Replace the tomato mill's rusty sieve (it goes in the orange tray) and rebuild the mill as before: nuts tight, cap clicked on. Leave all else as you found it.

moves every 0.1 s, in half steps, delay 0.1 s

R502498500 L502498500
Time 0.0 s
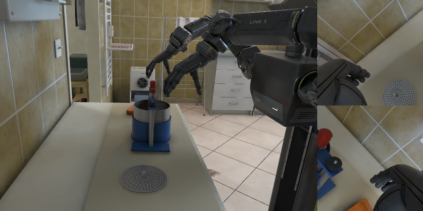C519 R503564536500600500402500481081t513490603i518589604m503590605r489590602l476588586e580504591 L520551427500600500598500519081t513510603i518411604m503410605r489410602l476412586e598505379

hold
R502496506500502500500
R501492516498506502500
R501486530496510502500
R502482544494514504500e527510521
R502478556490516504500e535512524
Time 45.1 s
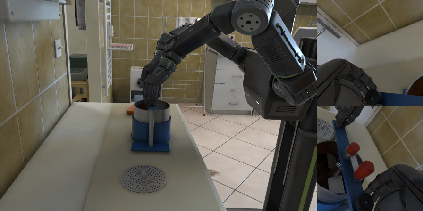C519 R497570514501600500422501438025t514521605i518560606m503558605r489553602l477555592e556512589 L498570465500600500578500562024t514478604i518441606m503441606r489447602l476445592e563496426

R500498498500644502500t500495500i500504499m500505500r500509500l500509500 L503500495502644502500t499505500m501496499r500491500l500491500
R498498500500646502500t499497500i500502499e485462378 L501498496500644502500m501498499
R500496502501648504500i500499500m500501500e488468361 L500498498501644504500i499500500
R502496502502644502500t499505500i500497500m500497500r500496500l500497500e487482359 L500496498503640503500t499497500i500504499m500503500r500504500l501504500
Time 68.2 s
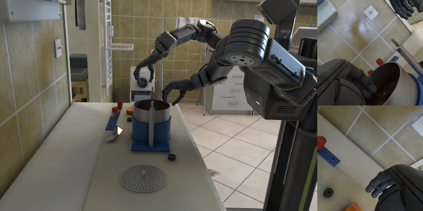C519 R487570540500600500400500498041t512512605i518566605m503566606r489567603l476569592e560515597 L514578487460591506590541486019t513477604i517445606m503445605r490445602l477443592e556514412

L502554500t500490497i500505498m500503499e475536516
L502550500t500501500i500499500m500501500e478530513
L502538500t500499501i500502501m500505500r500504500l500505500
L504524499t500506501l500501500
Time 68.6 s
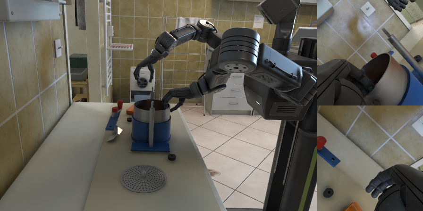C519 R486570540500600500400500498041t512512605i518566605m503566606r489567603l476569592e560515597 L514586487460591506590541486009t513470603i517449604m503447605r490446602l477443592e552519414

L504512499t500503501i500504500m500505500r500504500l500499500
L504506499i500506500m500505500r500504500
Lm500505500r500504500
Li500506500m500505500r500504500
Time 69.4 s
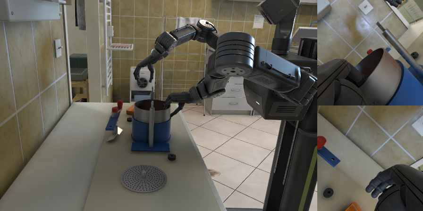C519 R486570540500600500400500498041t512512605i518566605m503566606r489567603l476569592e560515597 L514590487460591506590540485002t513472604i517457605m503456604r489455603l477442592e551522415

Lt501485495i499506498m500503499r501506497l500502500
Li499507497
L502490500
L502474498t502486495
L502454498
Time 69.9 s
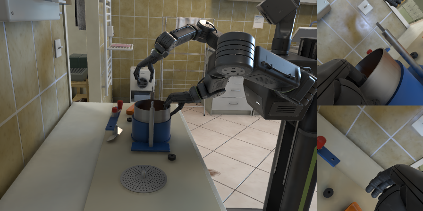C519 R486570540500600500400500498041t512512605i518566605m503566606r489567603l476569592e560515597 L514589487460592506590540485000t513470604i517458604m503458604r489456603l477443592e551522415

L504436499e526460488
L506418499t501485494e534448486
L504398499e544440484
L504378499t500482494i500506498r501503498e555436480
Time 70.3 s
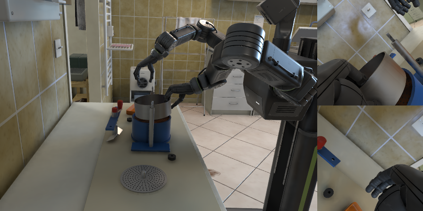C519 R487570540500600500400500498041t512512605i518566605m503566606r489567603l476569592e560515597 L515579487461592506591540486001t514472604i517458604m503459604r489457602l477444592e554516413

R502500500 L502364500e561436478
L507358494e566442473
L509358484e572452466
L517376455501504504500e579476441
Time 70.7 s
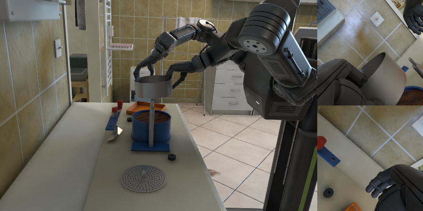C519 R486570540500600500400500498041t512512605i518566605m503566606r489567603l476569592e560515597 L515558486461592506591539486001t513472605i518458605m503459604r490457602l477444592e564505409

L526408423501508504500e588510409
L533442392500512502500e595548385
L537470373500512502500e603580375
L540494366500514502500e608608380
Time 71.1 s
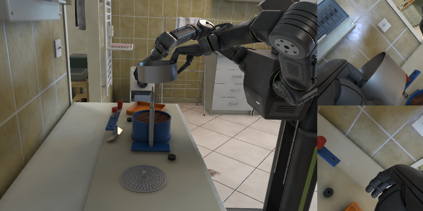C519 R487570540500600500400500498041t512512605i518566605m503566606r489567603l476569592e560515597 L518544474461592508590540482001t513472605i518458605m503459604r490457602l477444592e578505396

L542510366500514502500e611632391
L541530372500512502500e609650408
L538548377498512502500t500482493m501500500r500502499e605664430
L536566385498512502500
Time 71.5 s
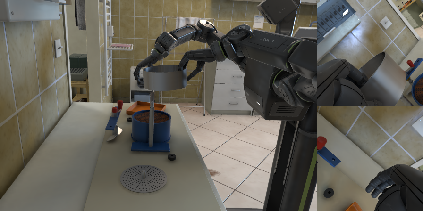C519 R487570539500600500400500498041t512512605i518566605m503566606r489567603l476569592e560516597 L524546452462592512588540475001t513472605i518458605m503459604r490457602l477444592e597525377

L533580390498510502500
L534586394498510502500
L532588397500510500500e610656515
L533588398498510500500i499506498m500502499e603640532
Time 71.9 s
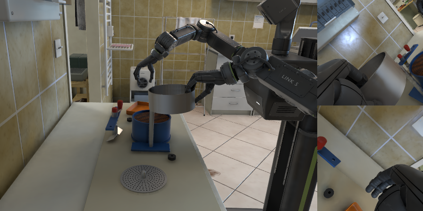C519 R486570539500600500400500498041t512512605i518566605m503566606r489567603l476569592e560516597 L529559433462591514586541469001t513472604i518458605m504458604r489457602l477444592e614553371

L533588398498510502500
L533588398498510502500
L533586398498510502500e581578550
L533586398498510502500e566564549
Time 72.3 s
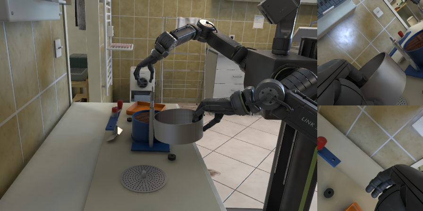C519 R487570539500600500400500498041t512512605i518566605m503566606r489567603l476569592e560515597 L534575416463592516584540464002t513472604i518457605m504459604r489457602l477444592e631574377

L533584398498510502500e553554544
L533584398498510502500e539544538
L531582401498510502500e528536533
L528574414498508502500e516528525
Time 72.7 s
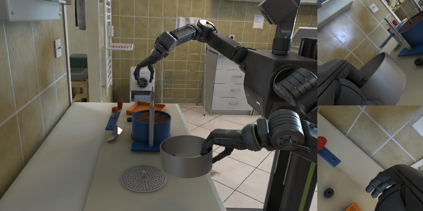C519 R487570539500600500400500498041t512512605i518566605m503566606r489567603l476569592e560516597 L539589398464592518582540459002t513472604i518457605m504459604r489457602l477444592e641584385

L524560431500508502500e508522517
L516546453e503516512
L511536475e502512508
L506524490e501508506
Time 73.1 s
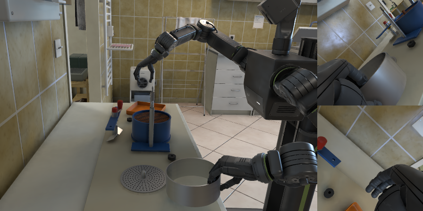C519 R487570539500600500400500498041t512512605i518566605m503566606r489567603l476569592e560516597 L543600387465591520580541456002t513472604i518457605m504459604r489457602l477444592e644588388

Le501506504
L502502502498500502500
L502496502
hold
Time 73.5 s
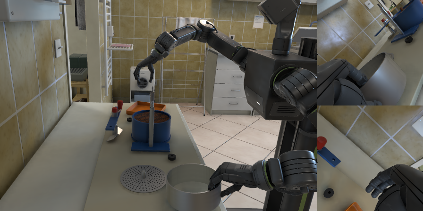C519 R487570539500600500400500498041t512512605i518566605m503566606r489567603l476569592e560516597 L543603386465592519580540456002t513472604i518457605m504459604r489457602l477444592e644589389

hold
hold
hold
L503492503501500504500t500481493i499508497m499500500
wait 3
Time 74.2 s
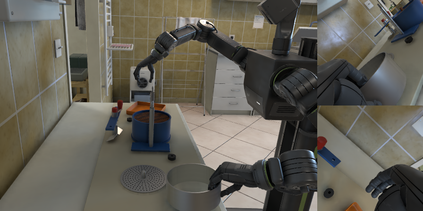C519 R487570539500600500400500498041t512512605i518566605m503566606r489567603l476569592e560516597 L543603386465592519580540456002t513472604i517457605m503459604r489457602l477444592e644589389

hold
L500504502504500507500
L500514500507500511500e501506506
L500522498509500512500e504506507
L500524498508500510500e505504505
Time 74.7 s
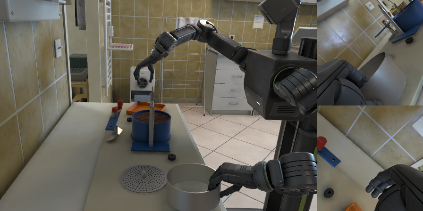C519 R487570539500600500400500498041t512512605i518566605m503566606r489567603l476569592e560516597 L543604386462590521579543456002t513472604i517457605m503459604r489457602l477444592e644590389

L502522498506500509500i500507497m501501499e505502503
L502520500e504498501
L502512502e502496500
Le500498500
